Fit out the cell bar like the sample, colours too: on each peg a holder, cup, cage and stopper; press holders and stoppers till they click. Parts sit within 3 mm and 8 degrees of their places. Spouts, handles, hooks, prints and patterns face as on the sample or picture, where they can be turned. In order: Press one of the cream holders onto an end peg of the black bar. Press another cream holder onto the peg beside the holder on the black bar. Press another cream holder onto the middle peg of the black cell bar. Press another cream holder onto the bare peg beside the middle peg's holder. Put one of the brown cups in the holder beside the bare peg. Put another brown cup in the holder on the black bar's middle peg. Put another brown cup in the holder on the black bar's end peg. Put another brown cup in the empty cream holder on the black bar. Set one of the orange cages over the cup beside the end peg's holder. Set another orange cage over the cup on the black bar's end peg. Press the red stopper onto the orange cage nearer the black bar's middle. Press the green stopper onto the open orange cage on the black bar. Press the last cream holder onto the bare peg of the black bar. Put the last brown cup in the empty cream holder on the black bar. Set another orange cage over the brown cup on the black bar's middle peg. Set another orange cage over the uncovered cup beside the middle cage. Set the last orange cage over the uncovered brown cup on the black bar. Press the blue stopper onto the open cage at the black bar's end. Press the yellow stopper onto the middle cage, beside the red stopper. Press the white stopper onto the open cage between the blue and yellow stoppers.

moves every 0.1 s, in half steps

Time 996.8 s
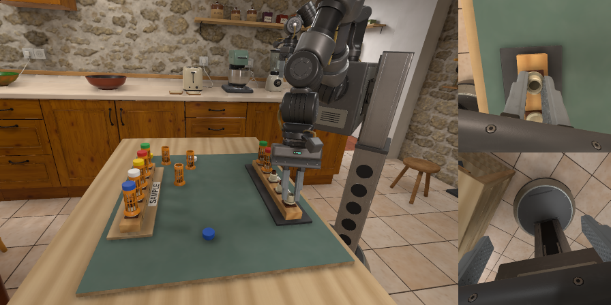C522 R569523552500600500558500582110e616442598 L539581373497597475400500509018e560455404

L500532497
L500534497
L498530496
L500526497
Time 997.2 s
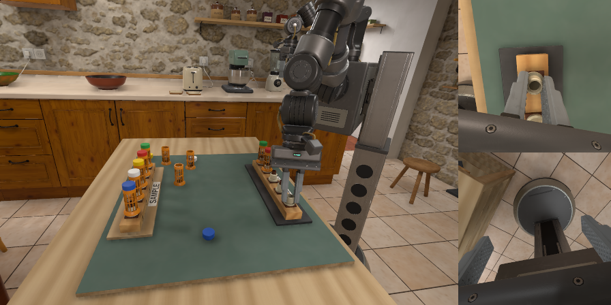C522 R569523553500600499558501582110e615443598 L539582373497597475400500509017e560456403

L498514499
L500502500
L500498500
hold
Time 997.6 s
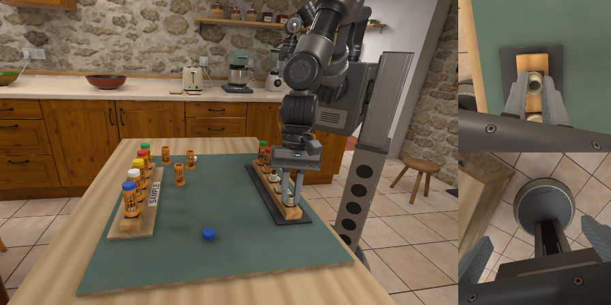C522 R568523552500600500558500582110e616443598 L539582373498597476400500509017e560456404

L500498500
hold
L500498500500500500517
hold
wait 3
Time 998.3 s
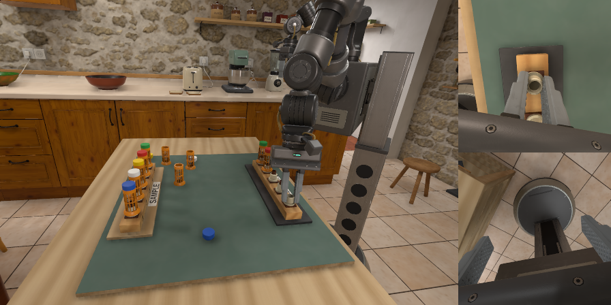C522 R568523552500600500558500582110e616443598 L539582373498597476400500509017e560456404

hold
hold
hold
hold
Le524506483
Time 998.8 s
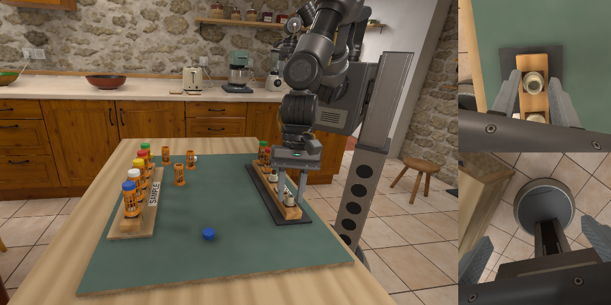C522 R568523552500600500558500582110e616443598 L539581373498597476400500509034e560456404

Le549516466
Le560522462
Le560528462
Le557534462
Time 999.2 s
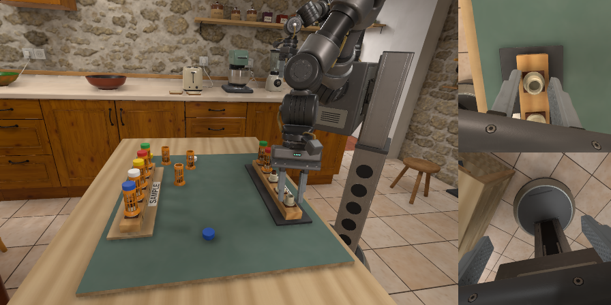C522 R568523552500600500558500582110e615442598 L539581373498597476400500509034e572460396

Le555538461
Le550542462
Le546546464
Le542550466
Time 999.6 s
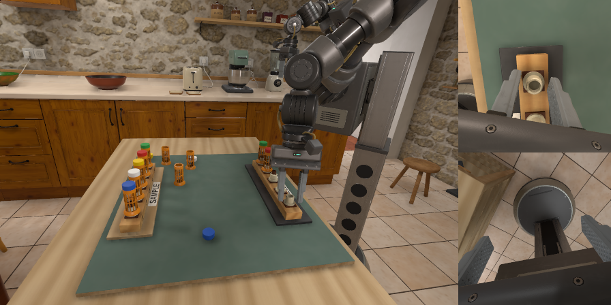C522 R568523552500600500558500582110e615442598 L539581373498597476400500509034e583468388

L500494500e535540476
L500480500e522510494
L491466506
L471452516501500498500
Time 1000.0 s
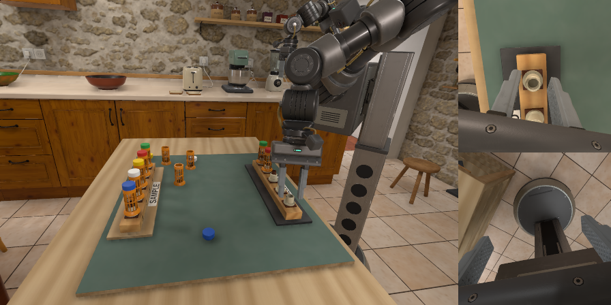C522 R568523552500600500558500582110e615442598 L539579373498597476400500509034e588472386

L449446527503498500500
L428452539506498499500e449484513
L413462546506498499500e434496507
L405470547506498499500
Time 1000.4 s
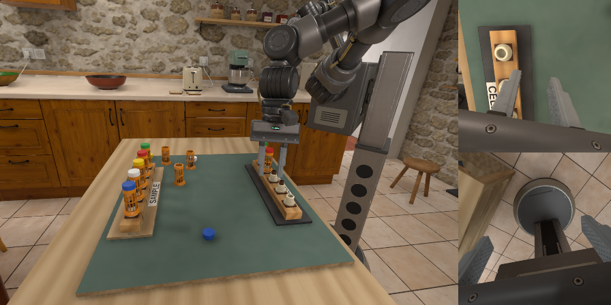C522 R568523552500600500558500582110e616442598 L524567380499598479400500508034e577468389

L403476549507498500500
L404478552507498500500
L404482552507498500500
L401484552507498500500
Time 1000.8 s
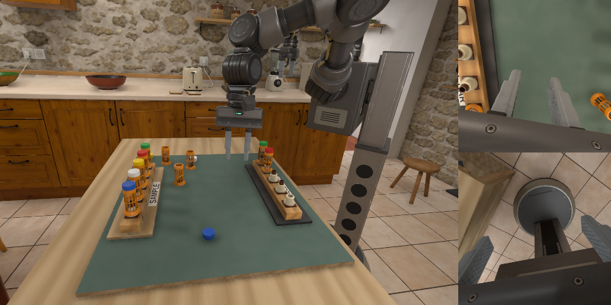C522 R568523552500600500558500582110e616442598 L504562391500599484400501507034e559468393

L402488550506498502500e414502534
L402490550504498501500e412500543
L401490552504498501500e413506546
L401492552507498500500e417512547
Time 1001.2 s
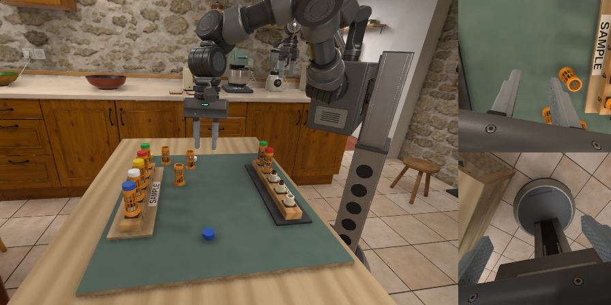C522 R568523552500600500558500582110e616442598 L483560402500599487400501505034e540468401

L401496552507498500500
L401498549506498502500
L402502550506498502500
L402504550506498502500
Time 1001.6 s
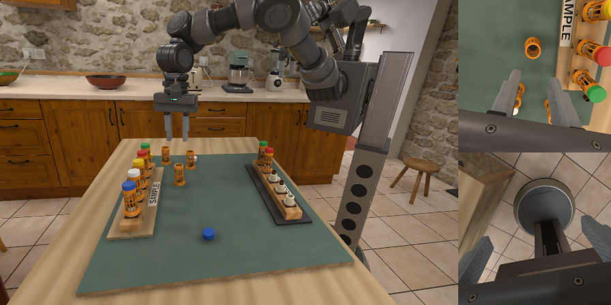C522 R568523552500600500558500582110e616442598 L461560412500600492400501503034e522472414

L402508550506498502500
L401512549506498502500
L403518549506498502500
L405528547506498502500
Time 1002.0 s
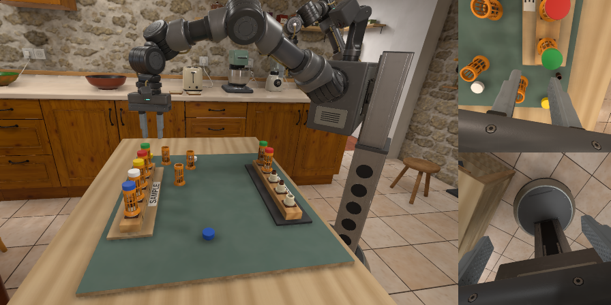C522 R568523552500600500558500582110e616442598 L441563423501600497400501501034e505480432

L419542541506500502500
L446558528
L471566513502500501500
L488570503
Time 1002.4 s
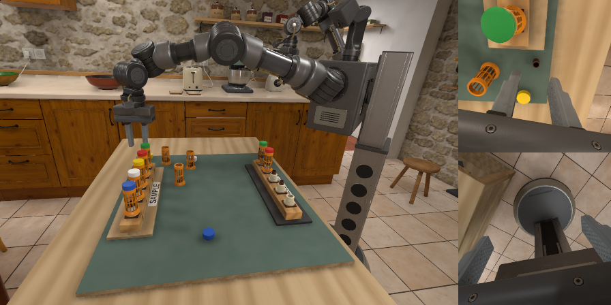C522 R568523552500600500558500582110e616442598 L429573429501600500400501501034e495495443

L498560499
L500544500
L500524500
hold
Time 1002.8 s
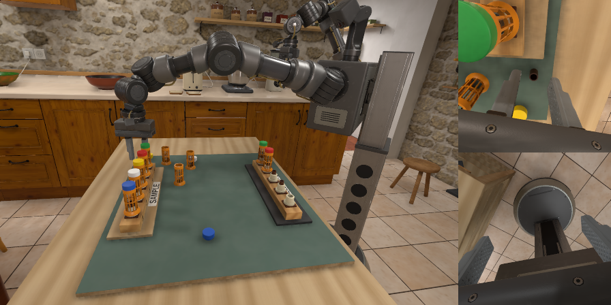C522 R568523552500600500558500582110e616442598 L428585429500600500400500501034e494500442

hold
hold
hold
L500510503
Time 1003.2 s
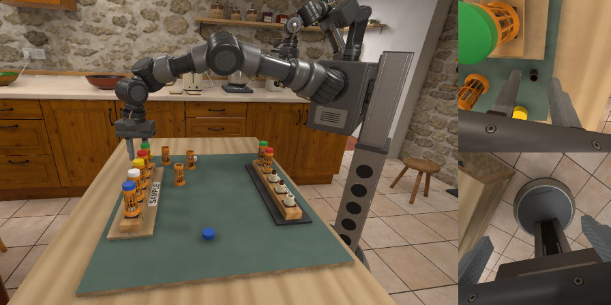C522 R568523552500600500558500582110e615442598 L428585429500600500400500501034e494500441

L500522503
L500524503
L499518502
hold
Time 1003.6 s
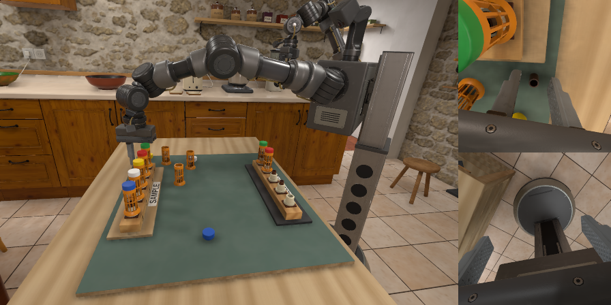C522 R568523552500600500558500582110e615442598 L428589430500600500400500501034e494503441

hold
hold
hold
L502500501500500500475
hold
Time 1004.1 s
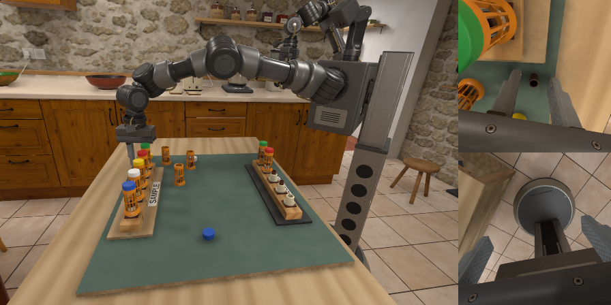C522 R568523552500600500558500582110e615442598 L428589430500600500400500501032e494503441

L500500500
hold
L500498500500500500497
L500486500
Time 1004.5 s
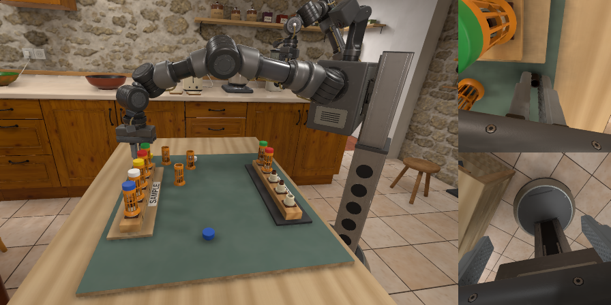C522 R568523552500600500558500582110e615442598 L428589430500600500400500501011e494503441

L500468500
L502440501
L502416501
L504406501
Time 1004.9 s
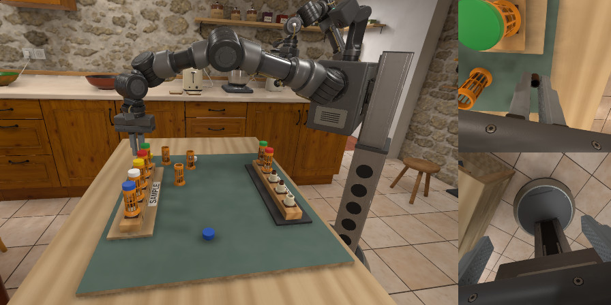C522 R568523552500600500558500582110e615442598 L428578430500600500400500501011e495496442

L511410495
L536428481
L563446467
L586464456
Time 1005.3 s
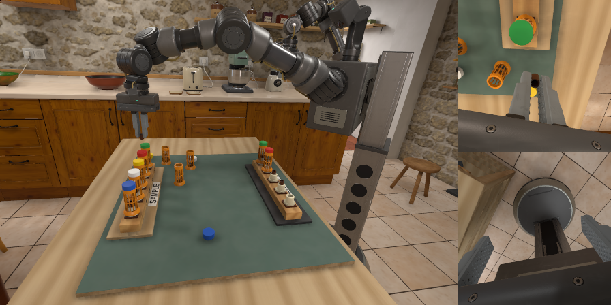C522 R568523552500600500558500582110e615442598 L435562426500600500400500501011e502483438

L598478450
L601490449
L598498450
L598504450
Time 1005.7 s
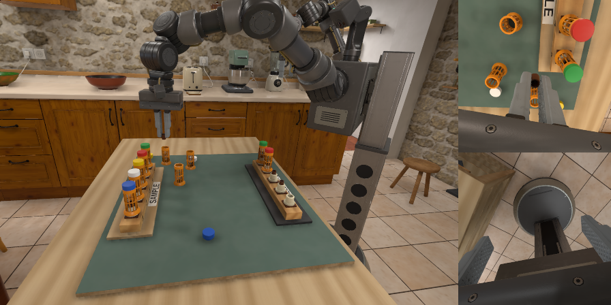C522 R568523552500600500558500582110e615442598 L453559417499600500400499501011e519474416

L599508451
L602510450
L601512449
L601514449
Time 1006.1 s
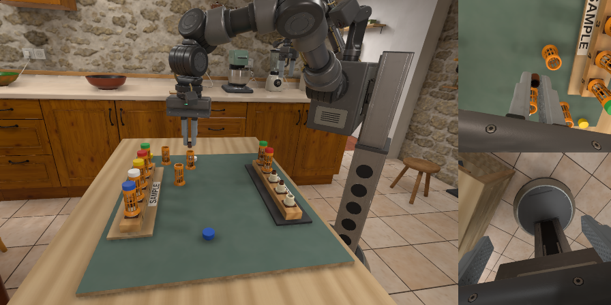C522 R568523552500600500558500582110e615442598 L476561405500600500400500501011e537475399

L599516451
L598516450
L599516448e590488471
L598516450
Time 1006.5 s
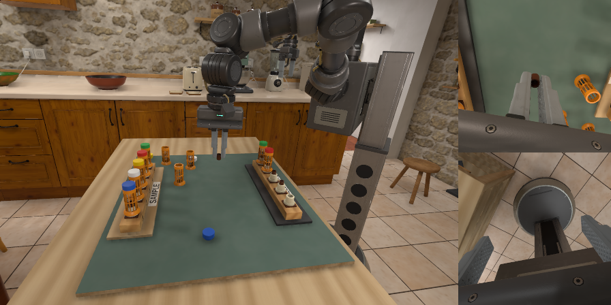C522 R568523552500600500558500582110e615442598 L497565395500600500400500501011e556474389

L597516451
L597518451
L598520450
L597520451
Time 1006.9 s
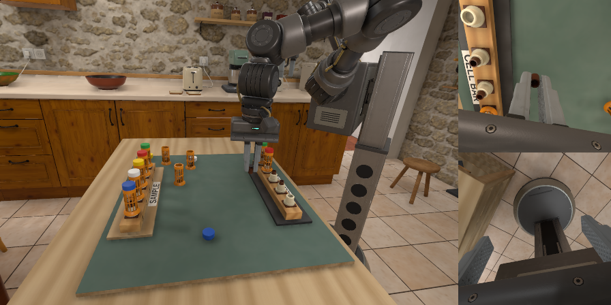C522 R568523552500600500558500582110e616443598 L518569384500600500400500501011e575473386

L594520452
L582518458
L566516466
L546510477
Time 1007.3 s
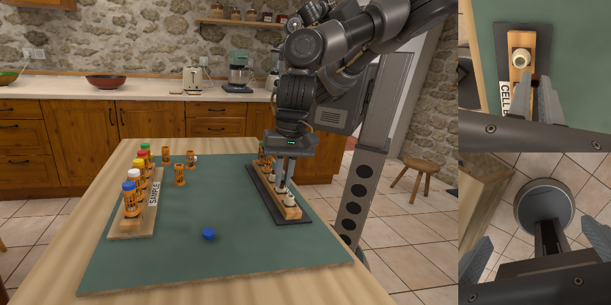C522 R568523552500600500558500582110e616443598 L535573376500600500400500501011e590474385

L529506487
L512502494
L504500498
hold
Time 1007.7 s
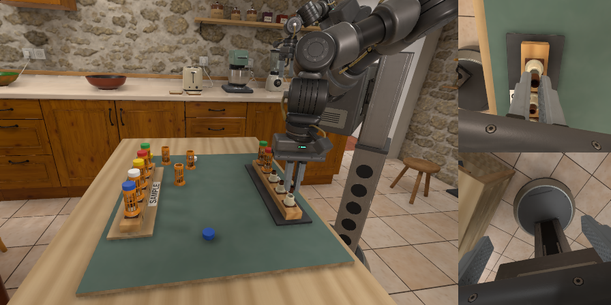C522 R568523552500600500558500582110e616442598 L539574374500600500400500501011e593474385

hold
L500508500
L500516500
L500518500
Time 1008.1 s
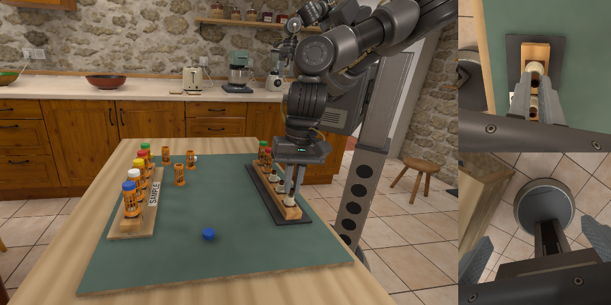C522 R568523552500600500558500582110e616442598 L539576374500600500400500501011e592475385

L500518500
L500516500
L500516500
hold
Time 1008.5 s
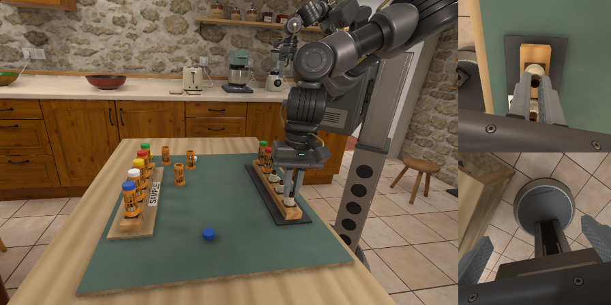C522 R568523552500600500558500582110e616442598 L539578374500600500400500501011e592477384

L500508500
L500504500
L500500500
L500498500
hold
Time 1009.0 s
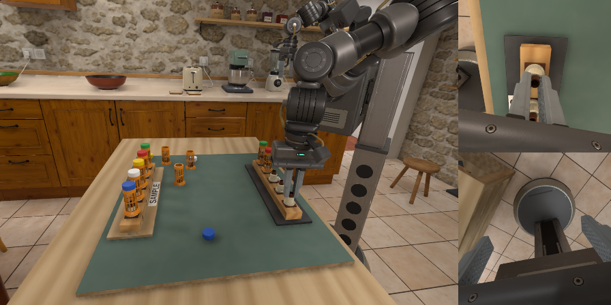C522 R568523552500600500558500582110e616443598 L539578374500600500400500501011e592477384

hold
L500498500499500502534
hold
L500498500500500500500
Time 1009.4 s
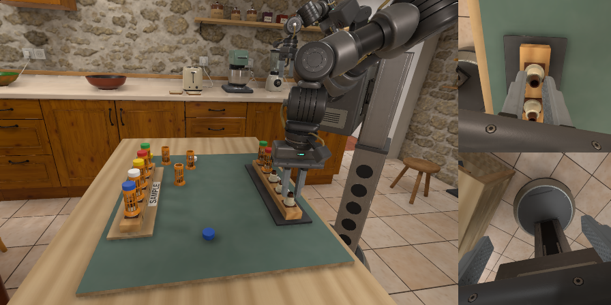C522 R568523552500600500558500582110e616442598 L539578374500600500400500501021e593477384

hold
hold
hold
L500494500
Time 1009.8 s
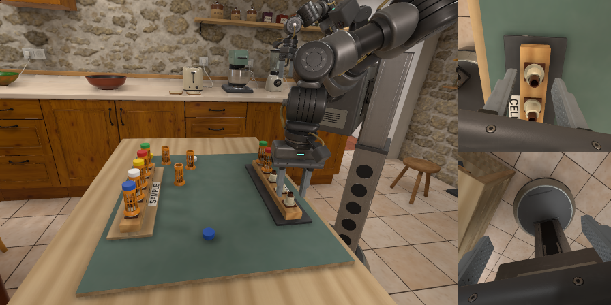C522 R568523552500600500558500582110e616442598 L539578374500600500400500501045e592477384

L499482502
L485474511
L463472528
L440476546
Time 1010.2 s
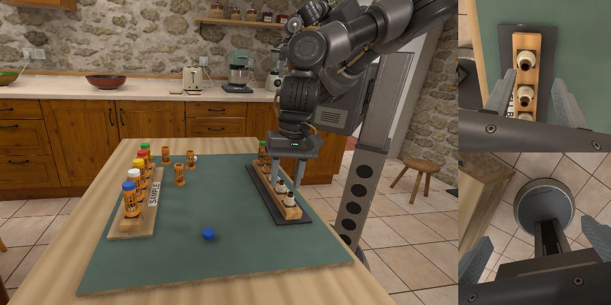C522 R568523552500600500558500582110e616442598 L534572377500600500400500501045e590474385

L422482557
L413490563
L411494566
L411496566
